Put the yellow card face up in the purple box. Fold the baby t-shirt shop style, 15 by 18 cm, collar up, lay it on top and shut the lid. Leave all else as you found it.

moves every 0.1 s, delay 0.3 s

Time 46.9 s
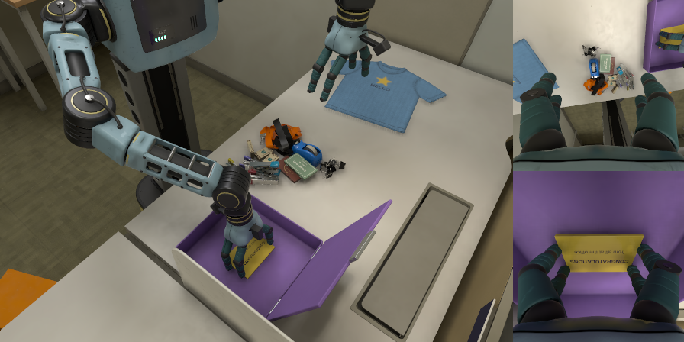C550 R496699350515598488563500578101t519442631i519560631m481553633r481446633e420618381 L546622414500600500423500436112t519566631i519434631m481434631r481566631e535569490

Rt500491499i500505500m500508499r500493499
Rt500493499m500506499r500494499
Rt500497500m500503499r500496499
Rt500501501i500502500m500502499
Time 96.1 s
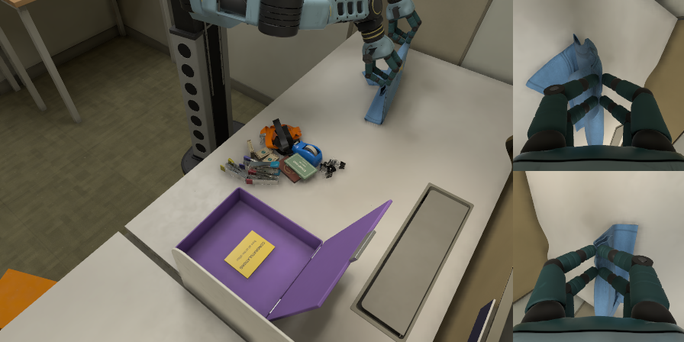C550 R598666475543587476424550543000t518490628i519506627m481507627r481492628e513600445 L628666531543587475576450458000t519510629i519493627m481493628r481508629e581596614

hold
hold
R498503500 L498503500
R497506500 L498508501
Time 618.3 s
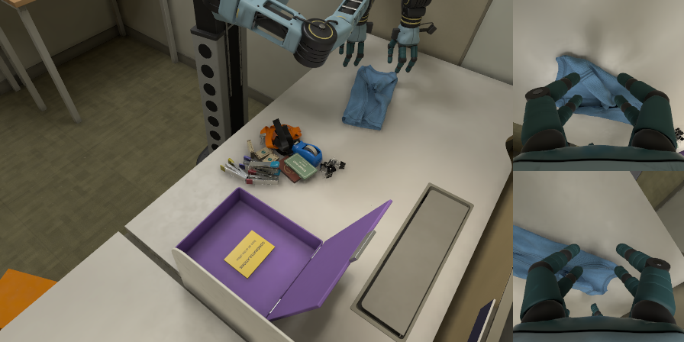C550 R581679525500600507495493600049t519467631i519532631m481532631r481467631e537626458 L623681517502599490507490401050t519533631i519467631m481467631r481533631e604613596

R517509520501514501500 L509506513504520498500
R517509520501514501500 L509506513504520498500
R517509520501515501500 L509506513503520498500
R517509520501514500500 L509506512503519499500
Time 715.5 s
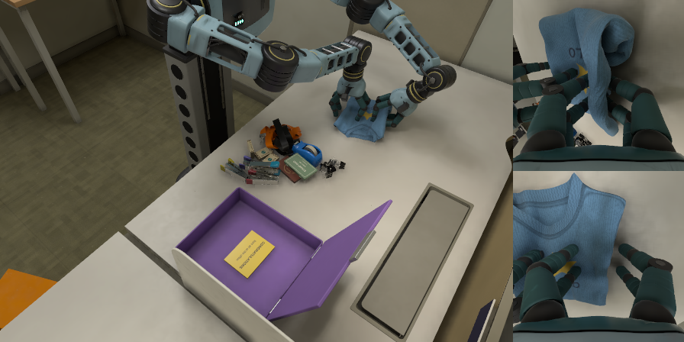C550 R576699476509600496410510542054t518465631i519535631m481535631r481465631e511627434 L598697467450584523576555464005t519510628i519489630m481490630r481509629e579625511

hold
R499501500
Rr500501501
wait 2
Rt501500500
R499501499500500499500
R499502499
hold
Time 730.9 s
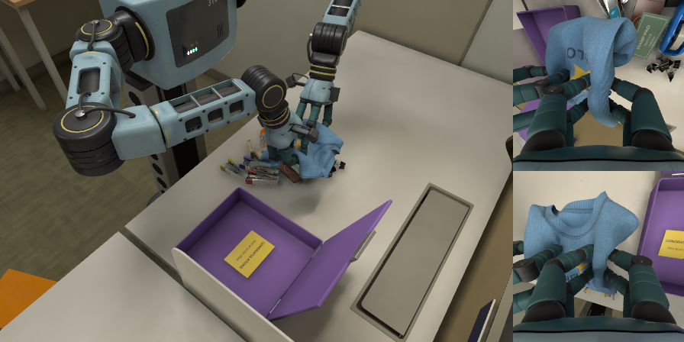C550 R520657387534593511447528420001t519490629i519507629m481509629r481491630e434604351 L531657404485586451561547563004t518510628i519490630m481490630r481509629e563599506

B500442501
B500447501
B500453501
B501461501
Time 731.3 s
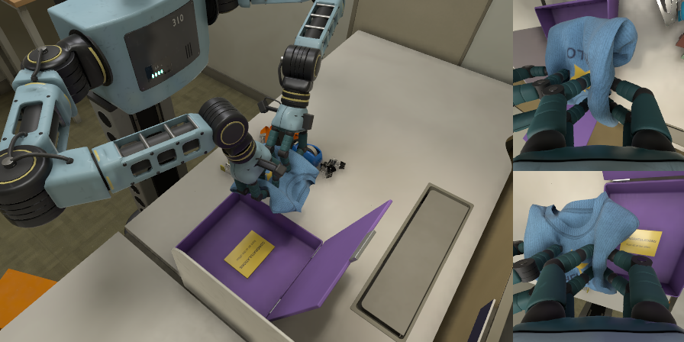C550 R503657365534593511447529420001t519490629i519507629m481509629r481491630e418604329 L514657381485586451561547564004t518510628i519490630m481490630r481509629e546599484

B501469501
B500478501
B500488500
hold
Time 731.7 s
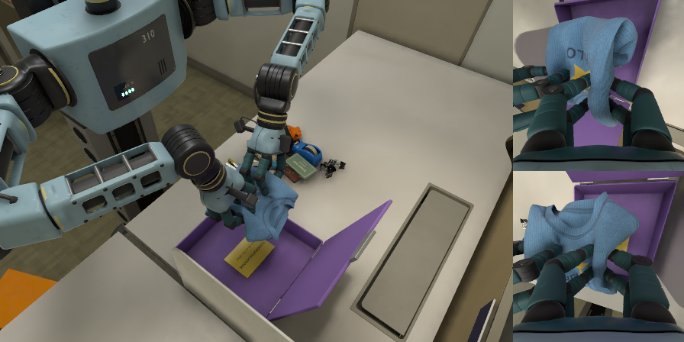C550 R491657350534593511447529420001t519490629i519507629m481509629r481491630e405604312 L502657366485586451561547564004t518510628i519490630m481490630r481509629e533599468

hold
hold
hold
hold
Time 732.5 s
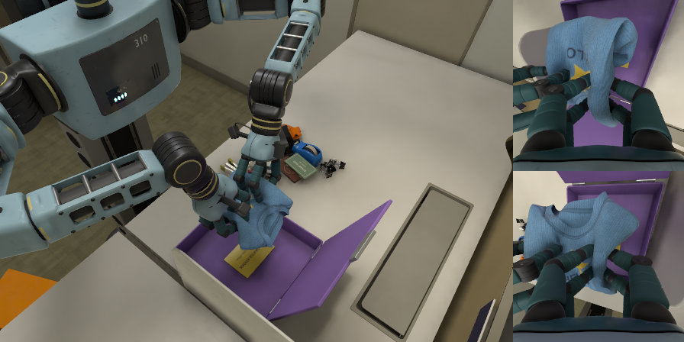C550 R489657347534593511447529420001t519490629i519507629m481509629r481491630e402604308 L500657363485586451561547564004t518510628i519490630m481490630r481509629e529599463

hold
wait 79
R499508500 L499508500
R499517499501500501500 L499517499501500501500
R499524498501500502500 L500524498
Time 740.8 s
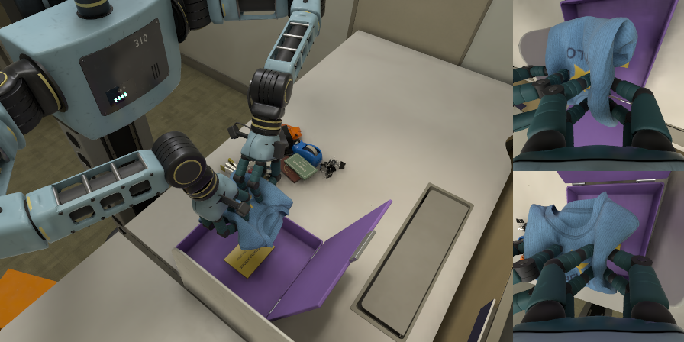C550 R489657347534593511447529420001t519490629i519507629m481509629r481491630e402604307 L500657363485586451561547564004t518510628i519490630m481490630r481509629e529599463

R499526497501501502500 L500525497502500502500
R499526498501501502500 L500525498
R499526498 L500525498502500501500
R499526498502500502500 L499526498
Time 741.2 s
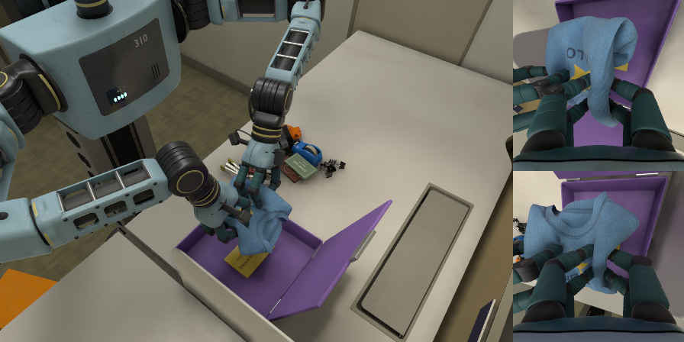C550 R489663346532594512447528420001t519490629i519507629m481509629r481491630e402606308 L500663363484586452560547564004t518510628i519490630m481490630r481509629e529601462

R499526498 L499525498501500501500
R499523498502500502500 L499522498501500502500
R499521498 L500519499502500502500
R499519499501500502500 L499517500
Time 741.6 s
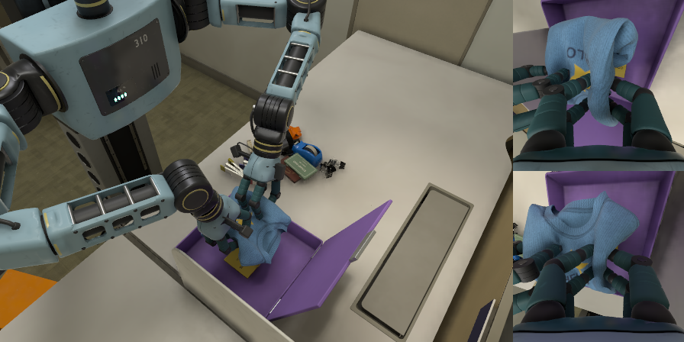C550 R489672346530594513445529421001t519490629i519507629m481509629r481491630e402610308 L500672362483587454560546565004t518510628i519490630m481490630r481509629e529606459

R499518499 L499516500502500501500
R499518500501500502500 L499516499502500501500
R500518500 L499516499
R500518499501500502500 L499516499502499501500e498504491
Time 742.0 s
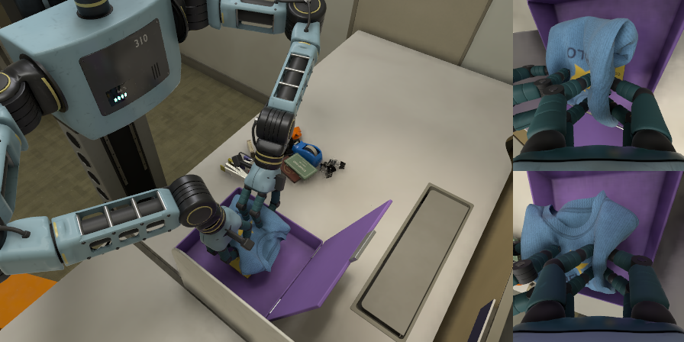C550 R489679345528595515445529422001t519490629i519507629m481509629r481491630e403613308 L500678361481588455559546566004t518510628i519490630m481490630r481509629e529609457

R499517499 L500516499
R499512500 L500511500501500501500
hold
hold
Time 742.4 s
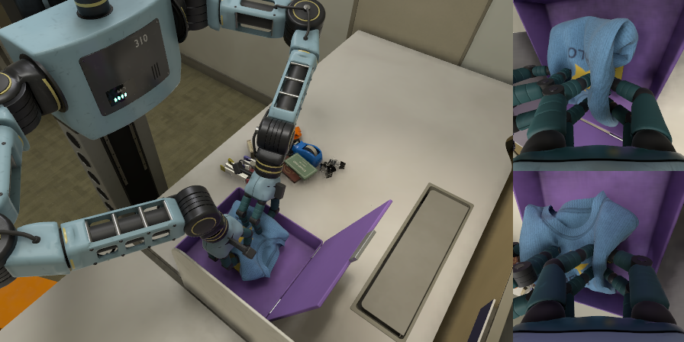C550 R489686344526595516444529422001t519490629i519507629m481509629r481491630e405616309 L500684360480588457559546567004t518510628i519490630m481490630r481509629e528612455

hold
hold
hold
hold
R500498500
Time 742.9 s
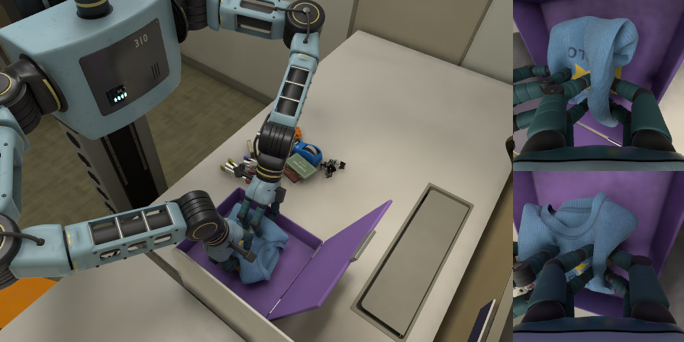C550 R489688344526595516444528422001t519490629i519507629m481509629r481491630e405617309 L500687360479588458559546567004t518510628i519490630m481490630r481509629e528613454

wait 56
R499501501500500501500 L499500500
R500503500 L499502500501499500500
R500505500 L500504500
R500506500 L500505500
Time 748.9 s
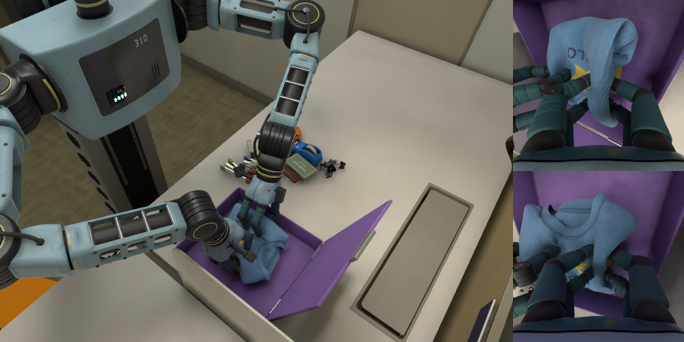C550 R489688344526595516444528422001t519490629i519507629m481509629r481491629e405617309 L500687360479588458559546567004t518510628i519490630m481490630r481509629e528613454

R500506500500500501500 L500505500501500500500
R500506500 L500505499502500500500
R500506500 L500505499
R500507500501500500500 L500505499
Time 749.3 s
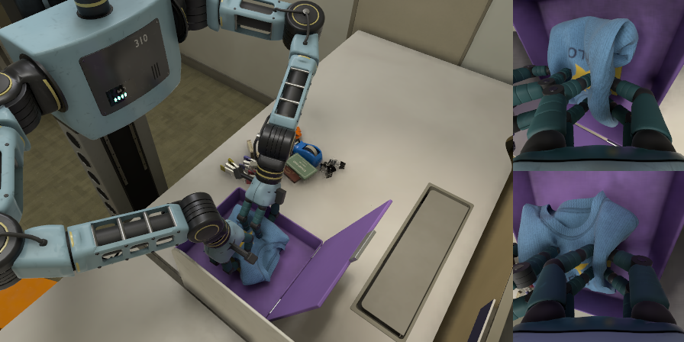C550 R489690344525596516443528422001t519490629i519507629m481509629r481491629e406618309 L500688360479589459558545568004t518510628i519490630m481490630r481509629e528613453

R500507500 L500505500501500500500
R500507500501500501500 L500505500
R501506500 L500505500501499500500
R501506500 L500505500501499500500
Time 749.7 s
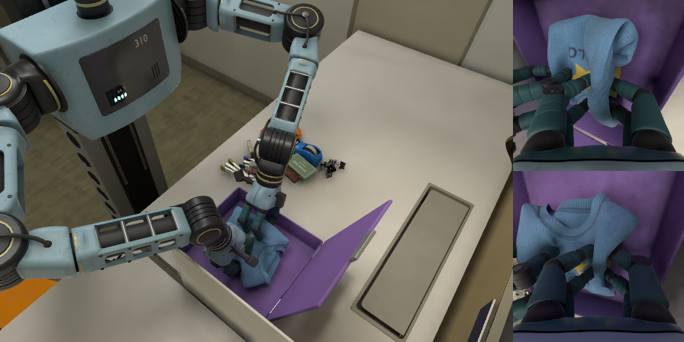C550 R489692344524596517443528423001t519490629i519507629m481509629r481491629e406619310 L500690359479589460558544568004t518510628i519490630m481490630r481509629e527614451

R500506500 L500505500
R500506500500500501500 L500505500501500501500
R500504500
L499502500501500500500
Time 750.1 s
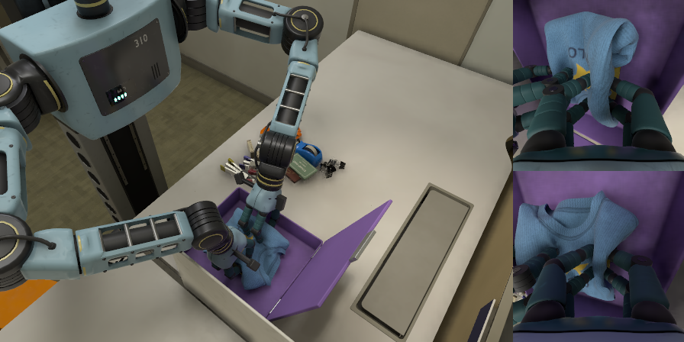C550 R490694344523596518443528423001t519490629i519507629m481509629r481491629e407620310 L500692359479590461558543569004t518510628i519490630m481490630r481509629e527615450

hold
hold
hold
hold
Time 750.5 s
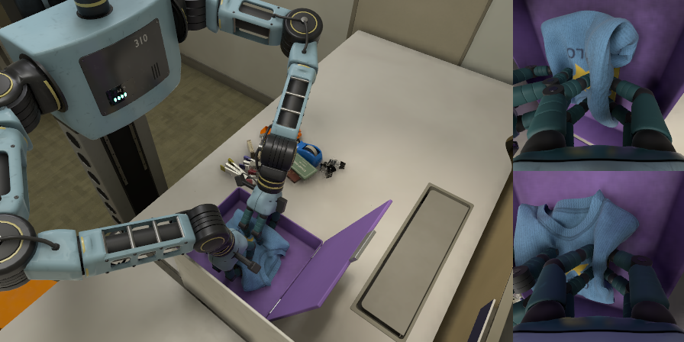C550 R490696343522596518442528423001t519490629i519507629m481509629r481491629e408621311 L500693359479590462558543569004t518510628i519490630m481490630r481509629e526616450

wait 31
L500499501t501482491i500531480m500531479r500470480
L500497501501500501500t501490496i500520489m500520489r500481489
L500496502502500501500t500503501i500501499m500501498r500500499
L501494502503500500500t500509503i500492502m500491502r500509502
L501493502504499498500t500511503i500489502m500488502r500512502
L501493502505499496500t500510502i500488501m500488501r500512501
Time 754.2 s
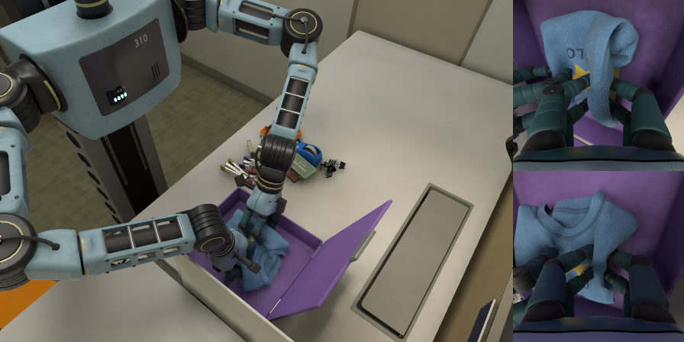C550 R490696343522596518442528423001t519490629i519507629m481509629r481491629e408621311 L500693359479590463558542570004t518510628i519489630m481490630r481509629e526616449

L501493502506499495500
L502494503506500495500t500502500i500496500m500497500r500504500
L502495504506500495500t500502500i500497500m500497500r500503500
L503496505506500495500m500498500
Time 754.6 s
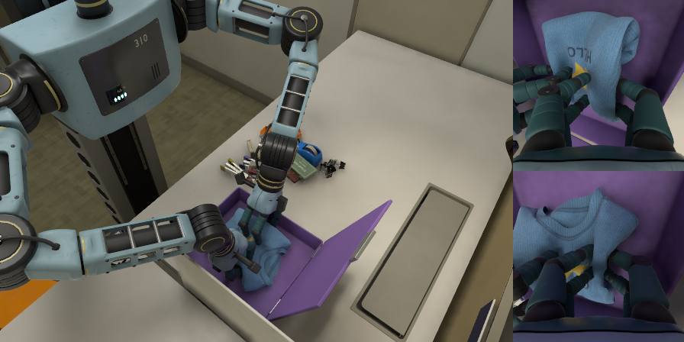C550 R490696343522596518442528423001t519490629i519507629m481509629r481491629e408621311 L501691359480592467558538572025t518521631i519480631m481480631r481520631e526614448

L503497506507500495500i500499500
L503497505507499495500t500503500i500498500m500497500r500503500
L503497505507499495500i500498500m500498500r500502500
L503497505508499494500
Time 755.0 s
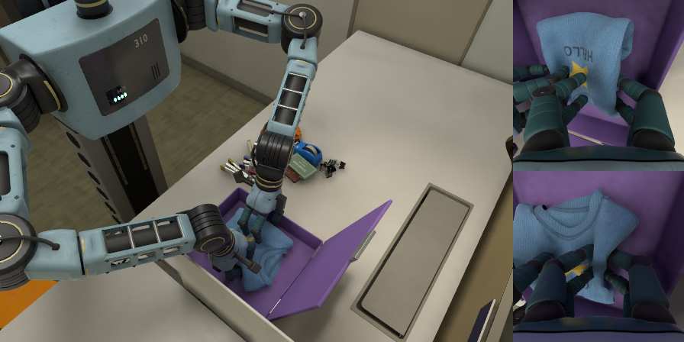C550 R490696343522596518442528423001t519490629i519507629m481509629r481491629e408621311 L502690361486595473560529574033t518524632i519475631m481476631r481525631e526611446

L503498506508500493500t500502499i500497500m500498500r500502500
L503499506509500493500i500498500
L502500505508500494500
L502499503
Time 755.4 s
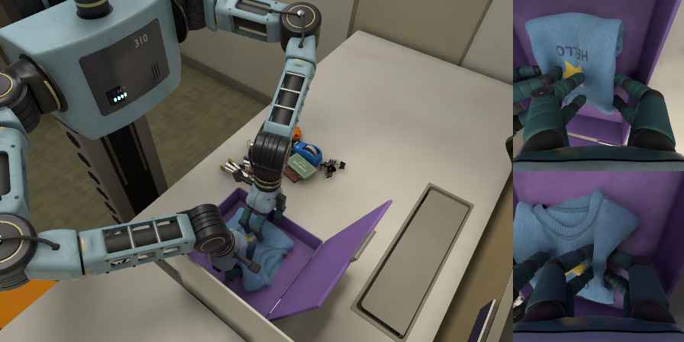C550 R490696343522596518442528423001t519490629i519507629m481509629r481491629e408621311 L503689362492598482561519577038t518527632i519474631m481473631r481527631e525609443

hold
L500499501
hold
hold
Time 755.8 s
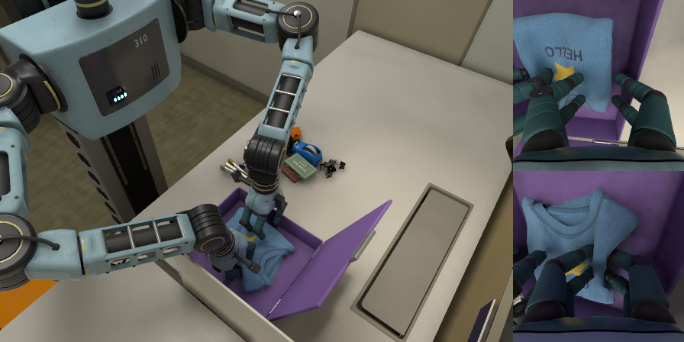C550 R490696343522596518442528423001t519490629i519507629m481509629r481491629e408621311 L504689364499600491562508578041t518529631i519472631m481472631r481528631e523607439

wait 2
L499489502499500500500
L500478502498500501500
L500470503
L501468505498500502500
L503469511497500503500
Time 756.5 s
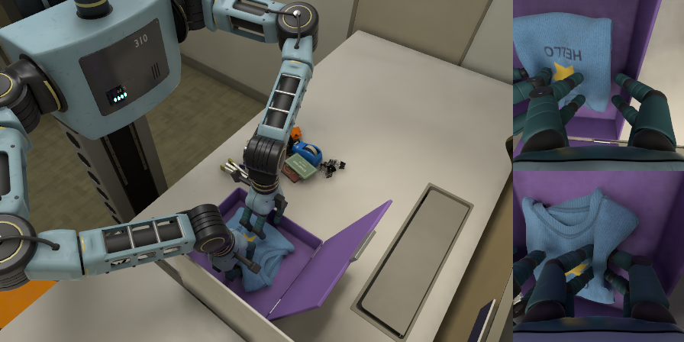C550 R490696343522596518442528423001t519490629i519507629m481509629r481491629e408621311 L505688364499600491562508578041t518529631i519472631m481472631r481528631e523606439

Rm500468478r500532478 L508470518496500503500
R499498501499500502500t499514493i500478487m500476486r500524486 L511471524496500503500
R499497501497500504500t499502500i500496498m500494497r500506497 L512471526496500504500
R499495500496500505500t499493502i500509502m500508501r500492501e511492502 L511471527496500504500
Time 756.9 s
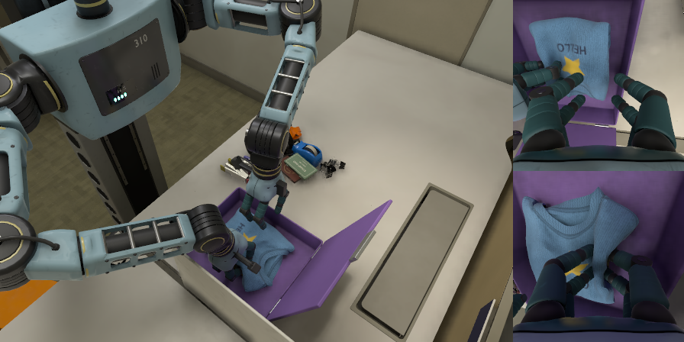C550 R490696343522596518442528423001t519490629i519507629m481509629r481491629e408621311 L505678365497599488562511578041t518529631i519472631m481472631r481528631e525602444

R499493499494500505500t500490502i500513502m500511501r500489501 L511472526496500504500
R499492499493501505500t500488502i500515503m500513502r500487502 L511477525e502491532
R499491499493501505500t500493501i500509501m500508501r500491501 L510484524
R497491498493501505500 L509489523
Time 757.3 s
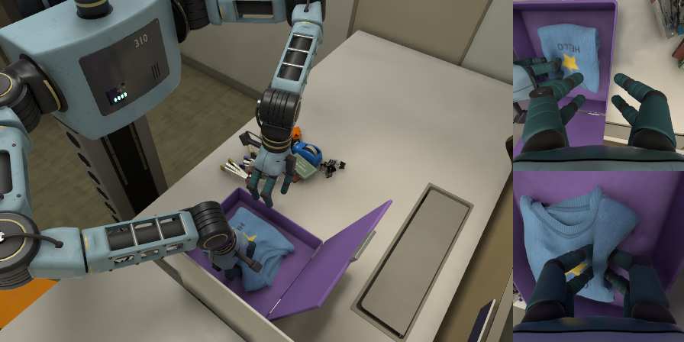C550 R490695343519597516441524423005t519488630i519509629m481511630r481490630e410620311 L509668374493598483561518577041t518529631i519472631m481472631r481528631e528598457

R497491497493500505500t500497500i500503500m500503500r500496500 L509491522
R496492497494500505500 L509491522
R496493496494500505500t500496500i500504500m500504500r500496500 L509491522
R495494495495500504500 L509491522
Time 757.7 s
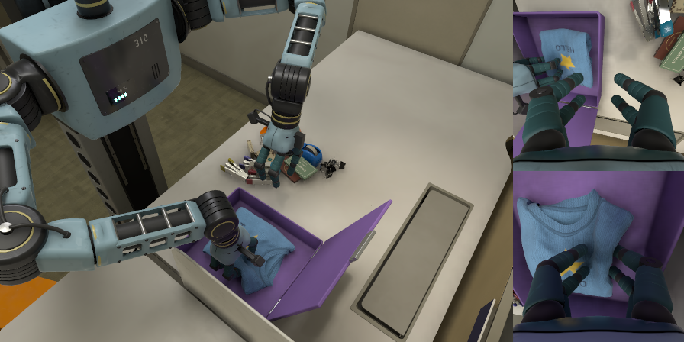C550 R489693342513599508439514422028t519478631i519522631m481522631r481478631e413617312 L513661382491598480561521577041t518529631i519472631m481472631r481528631e529596468

R495495495495500504500t500497500i500504500m500504500r500497500 L509491522
R495496495496500503500 L509491522
R495496496497500502500 L509492521
L506494515
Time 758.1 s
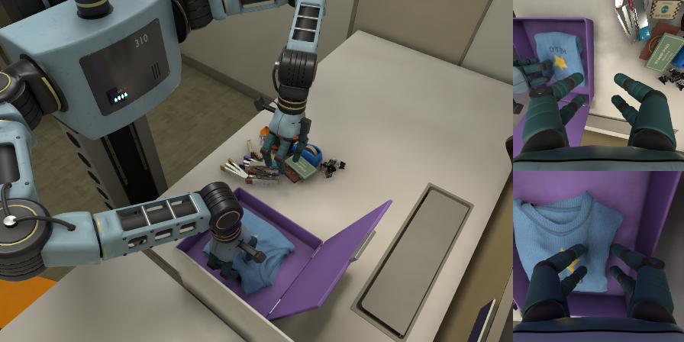C550 R488690341507600501439505421035t519474631i519525631m481526631r481474631e416614312 L516658389491598480560521577041t518529631i519472631m481472631r481528631e528596476

hold
L500499502500501500500
R499500499
hold
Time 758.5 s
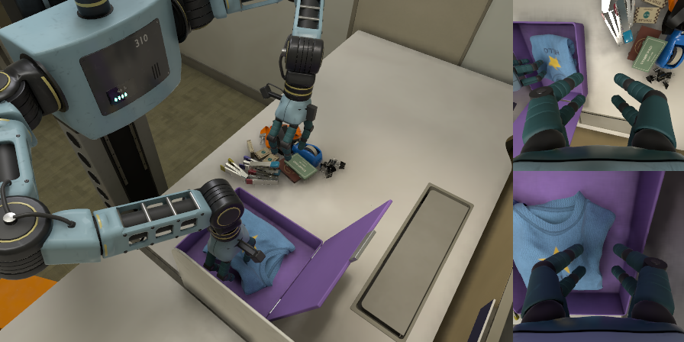C550 R487689339504600497439501421040t519472631i519528631m481528631r481472631e416613312 L519655396491598480560521577041t518529631i519472631m481472631r481528631e527596483

hold
R501493500498501500500t500503499i500496499m500496499r500504499
R502486499497501500500t500508498i500489497m500489497r500511497
R504481498496500500500t500504499i500495499m500495499r500505499
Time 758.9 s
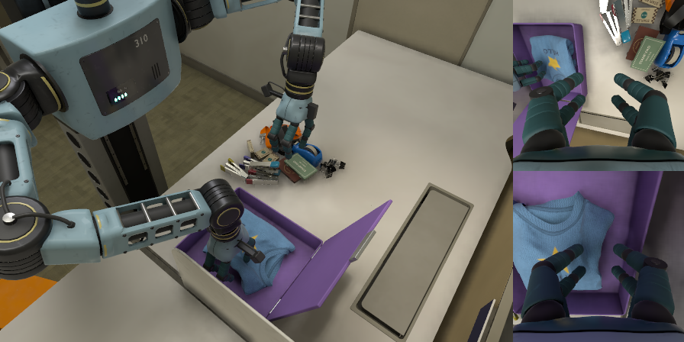C550 R487689339504600497439500421040t519472631i519528631m481528631r481472631e416613312 L520655396491598480561521576041t518529631i519472631m481472631r481528631e527596484

R505481497496500499500t500508498i500489497m500489497r500511497
R506486496496500499500t500503501i500498501m500498501r500502501
R508492495496500499500r500501502
R509496493496500499500t500502501i500500502m500499502r500500502
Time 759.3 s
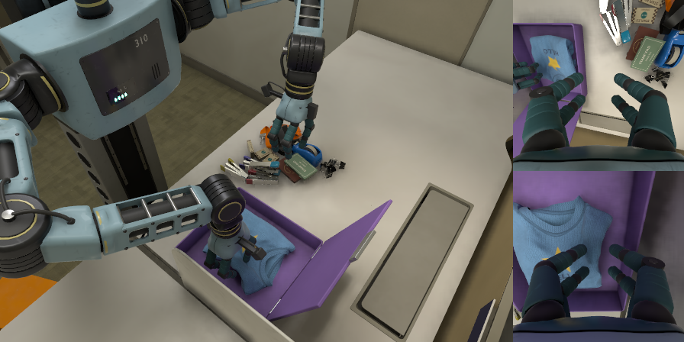C550 R487686338504600495438498421027t519478630i519521630m481521630r481479630e417612313 L520655397491598480561521576041t518529631i519472631m481472631r481528631e527596484

R509497493496500499500t500504500i500498501r500502501
R509497493497501499500i500497501m500497501r500504501
R509497493497501499500t500504500i500496500m500496500r500504500
R509498493496500499500t500504500i500495500m500495500r500505500
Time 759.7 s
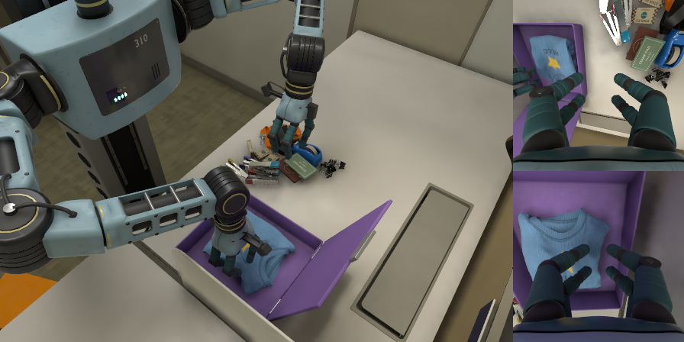C550 R490682337505599490438495421022t519481631i519519630m481519630r481481631e418610313 L520655397491598480561521576041t518529631i519472631m481472631r481528631e527596484

R509498493496500499500t500504501i500495500m500495500r500505500
R508500494496500499500t500504500i500495500m500495500r500505500
R507502495497500499500t500504500i500495500m500495500r500505500
R505503496497500499500t500505500i500495500m500495500r500505500
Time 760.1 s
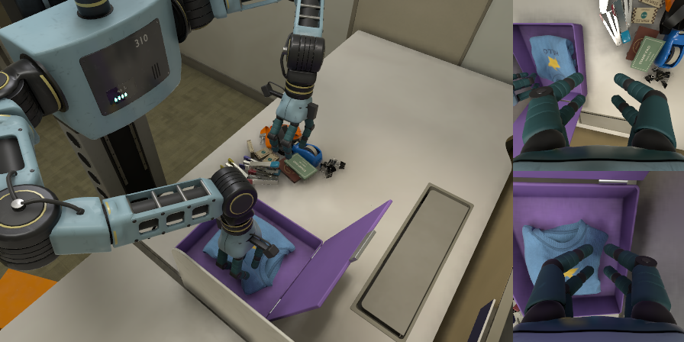C550 R494681334506599486438493422012t519486631i519515631m481515631r481486631e421609314 L520655397491598480561521576041t518529631i519472631m481472631r481528631e527596484

R505503496497500499500t500505500i500495500m500495500r500505500
R505503495497501499500t500505500i500495500m500495500r500504500
R505503495497501499500t500508496i500487494m500487494r500513494
R505503496497501499500t500511495i500482491m500482491r500518491
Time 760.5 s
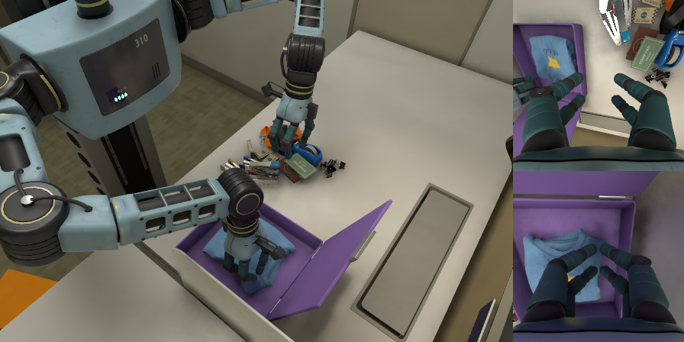C550 R496682332507598482438490422001t519491631i519509631m481509631r481492631e423609316 L520655397491598480561521576041t518529631i519472631m481472631r481528631e527596484

R505504496497500499500t500505498i500492497m500492497r500509497
R504508497t500503499i500495498m500495498r500506498
R502513498t500502499m500495498r500505498
R501516499499500500500
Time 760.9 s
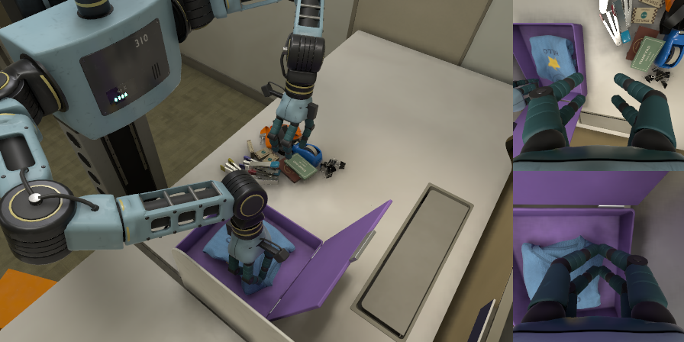C550 R499683330507597479437488423000t519495631i519506631m481506631r481494631e425610317 L520655397491598480561521576041t518529631i519472631m481472631r481528631e527596484

R500516499i500495497m500495497r500505497
R499511500
R499505500
R499501500
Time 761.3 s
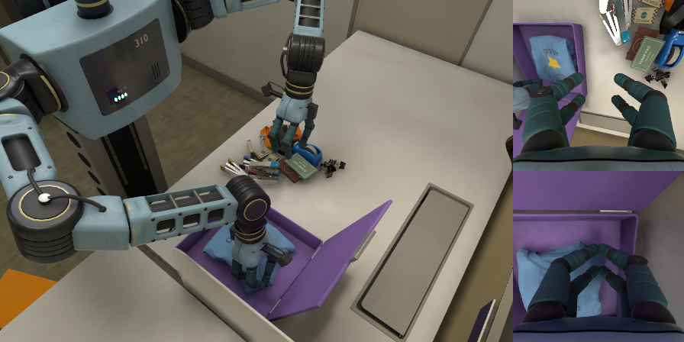C550 R500687329507597477437487423000t519494631i519506631m481506631r481494632e426612318 L520655397491598480561521576041t518529631i519472631m481472631r481528631e527596484

Ri500496498m500496498
hold
Rt500502499r500504498
R499502500
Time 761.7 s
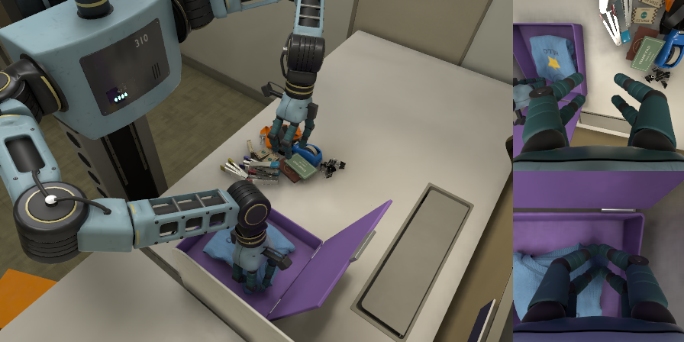C550 R500690329507597476437486424000t519494631i519507631m481507631r481494631e427613318 L520655397491598480561521576041t518529631i519472631m481472631r481528631e527596484

R499505500
R499509501
R499510501t500506497i500489495m500489495r500511495
R499511500t500516491i500476485m500476485r500524485
R499511500t500524485i500465474m500465474r500535474
R499509500t500523485i500466474m500465474r500535473
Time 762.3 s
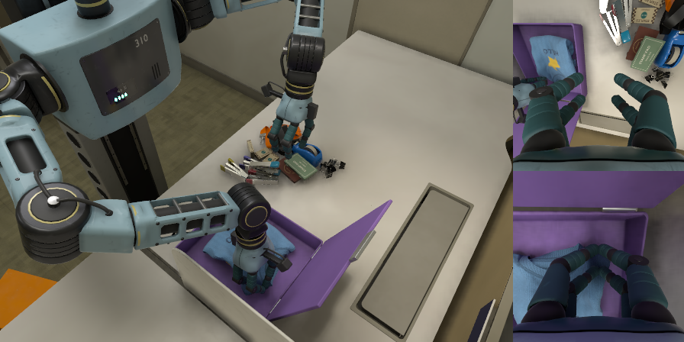C550 R500692329507597476437486424000t519494631i519507631m481507631r481494631e427614319 L520655397491598480561521576041t518529631i519472631m481472631r481528631e527596484

Ri500466474
hold
Rt500523486i500465474
hold
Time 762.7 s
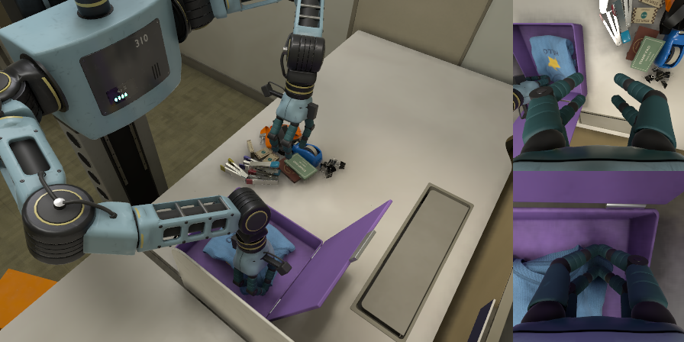C550 R500696329507597476437486424000t519496629i519505630m481505630r481495630e428616319 L520655397491598480561521576041t518529631i519472631m481472631r481528631e527596484

hold
R498501500
R498503500
R499504500
R499503499
R499502499
hold
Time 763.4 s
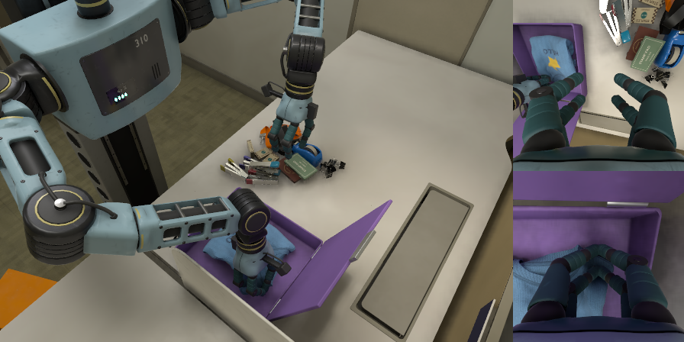C550 R500696329507597476437486424000t519496630i519505630m481505630r481495630e427616319 L520655397491598480561521576041t518529631i519472631m481472631r481528631e527596484

R500501501
R501502502
R503501504
R503501505m500465474r500535474
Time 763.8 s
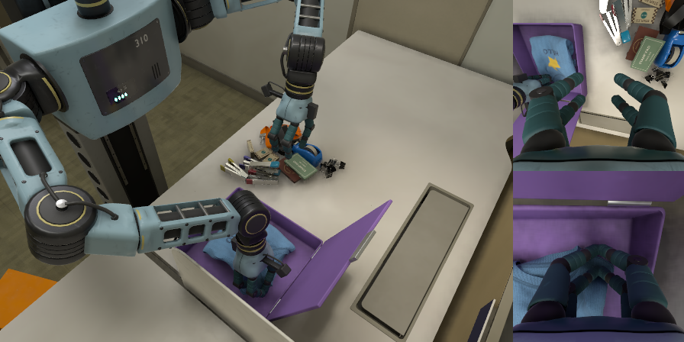C550 R500697329507597476437486424000t519496630i519505630m481505630r481495630e428617320 L520655397491598480561521576041t518529631i519472631m481472631r481528631e527596484

R504501506
R503501505
R503501506r500534474
R504502506m500464473
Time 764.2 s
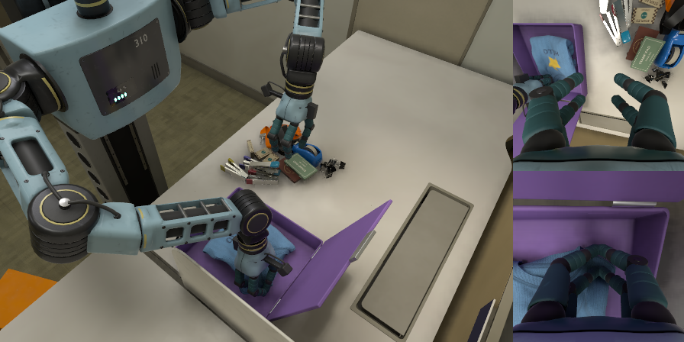C550 R501698330507597476437486424000t519496630i519505630m481505630r481496630e429617321 L520655397491598480561521576041t518529631i519472631m481472631r481528631e527596484

R504502506
R504501506
R503501505
hold
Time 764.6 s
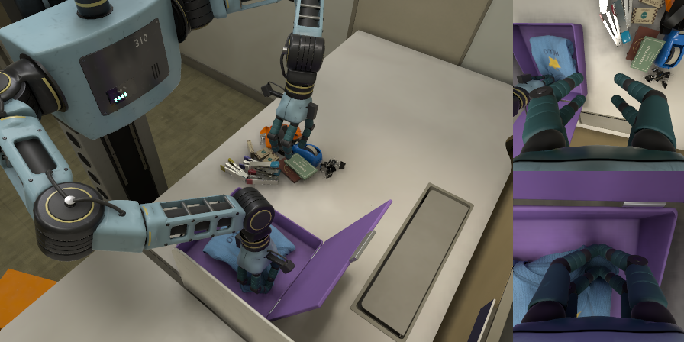C550 R502698331507597476437486424000t519496630i519505630m481506631r481497630e430618322 L520655397491598480561521576041t518529631i519472631m481472631r481528631e527596484

hold
hold
hold
R499498501
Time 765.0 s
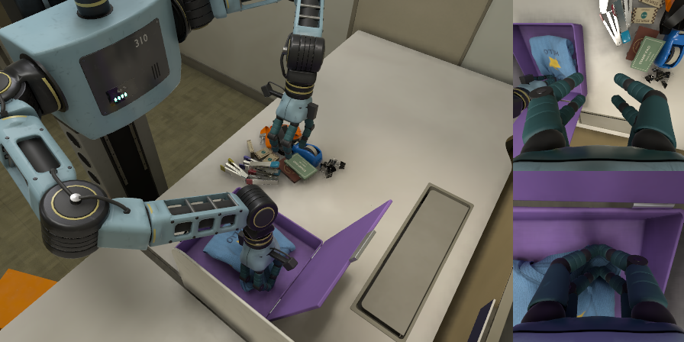C550 R504698332507597476437486424000t519496630i519505630m481506631r481497630e431618323 L520655397491598480561521576041t518529631i519472631m481472631r481528631e527596484

R498497501
R498495501
R498493501500500499500
R498488501
R498485500
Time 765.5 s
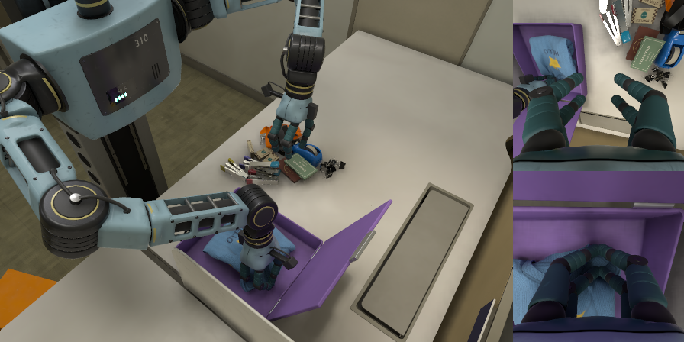C550 R504697333507597476437486424000t519496630i519505630m481506631r481496630e431618323 L520655397491598480561521576041t518529631i519472631m481472631r481528631e527596484

R498483499
R498483499
R498482499
R498483499
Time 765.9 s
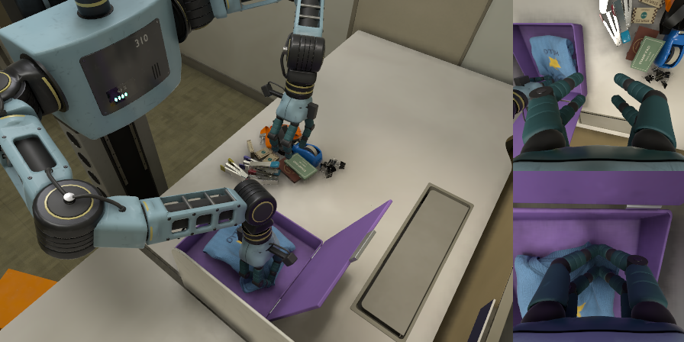C550 R503693333508597476437487423000t519496630i519505630m481505631r481496631e430616322 L520655397491598480561521576041t518529631i519472631m481472631r481528631e527596484

R498488499t500522486i500466474m500465473r500534473
R498493499t500517489i500473481m500472480r500527480
Rt500511494i500481489m500481488r500519488
Rt500504497i500491494m500490494r500509494
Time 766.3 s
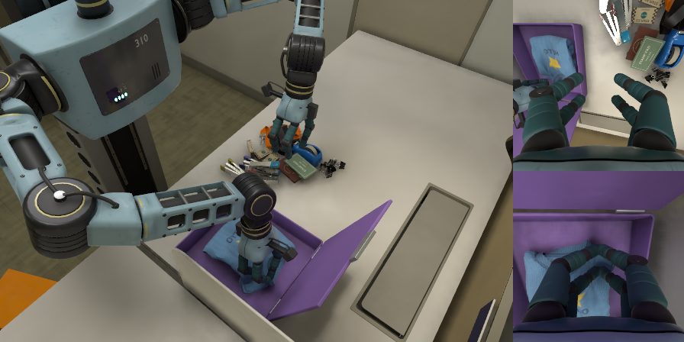C550 R503688333508597476437487423000t519496630i519505630m481505631r481496631e429613320 L520655397491598480561521576041t518529631i519472631m481472631r481528631e527596484

Rt500499500i500499499m500498498r500501498
Rm500498499
R499499501501500500500t500495502i500504501m500504501r500496501
R499498501502500500500t500472507i500527507m500527507r500473507
R500497501503500499500t500451504i500554504m500553504r500447504
R500497501503500499500t500446498i500557499m500556499r500443499
